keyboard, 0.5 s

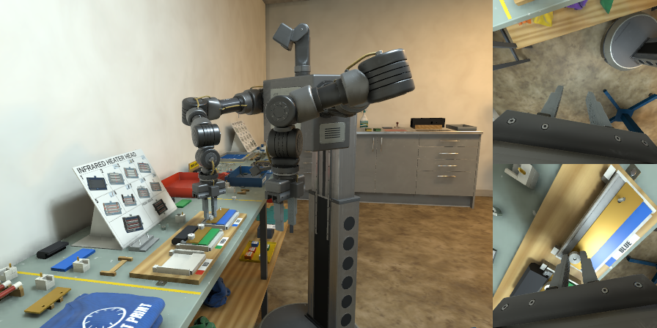R -139 403 1175, 0 100 0, 81 0 58, 21. L 94 315 838, 0 100 0, 67 0 74, 44. Base. Camera 461, 0 18 98, 100 2 0

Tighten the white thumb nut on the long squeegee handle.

R> e38 x13
